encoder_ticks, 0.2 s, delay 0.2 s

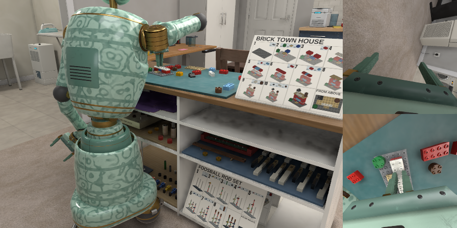R joints 120 22 -102 104 129 -96 45, 498 -55 843, 0 0 -100, 90 -43 0, 13. L joints -15 0 3 63 114 81 17, 18 392 362, -43 63 -64, -5 70 72, 110. Torso joints 161. Base. Camera -968 -842 1148, 84 41 -36, 43 -90 -1
3415,2295,887,3236,3513,951,2563,13,1882,2053,2085,2763,3350,2969,2244,110,161,0,0,2048

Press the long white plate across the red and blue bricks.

3389,2293,881,3232,3479,967,2558,13,1883,2053,2085,2764,3350,2972,2240,110,161,0,0,2048
